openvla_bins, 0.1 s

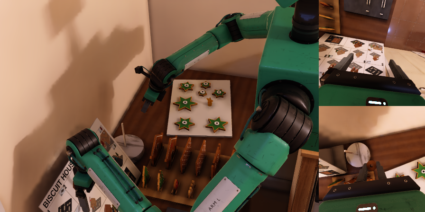R -55 3 1789, -35 64 69, 32 -61 72, 27. L -198 266 1357, 6 77 64, -32 62 -72, 110. Base. Camera 1329, -6 -77 -64

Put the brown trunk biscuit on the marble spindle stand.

116 134 118 129 127 128 49 128 128 128 128 128 128 255 128 128 128
